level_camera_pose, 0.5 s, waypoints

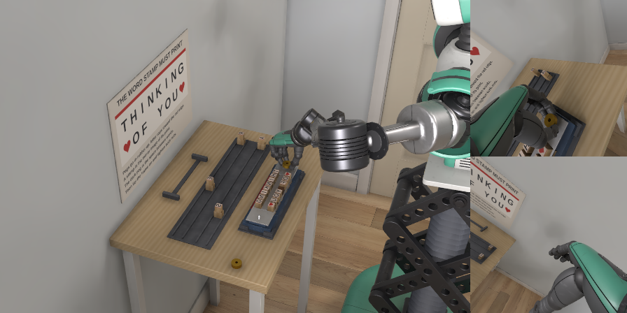R 243 661 1635, 0 100 0, -93 0 38, 96, tips 15 -12 123, 21 106 124, 4 106 125, -13 107 122, -28 104 102. L 146 1050 1360, -1 100 1, 60 1 -80, 17, tips 16 -31 124, 24 -62 124, 6 -63 125, -10 -41 57, -22 -41 51. Base. Camera 1939, 0 60 80, 100 0 0
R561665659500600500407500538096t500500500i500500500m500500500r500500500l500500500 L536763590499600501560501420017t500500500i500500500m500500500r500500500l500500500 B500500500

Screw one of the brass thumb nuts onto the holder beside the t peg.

L536763590500600501514501401002t501480493i499508498m500509496r500498499
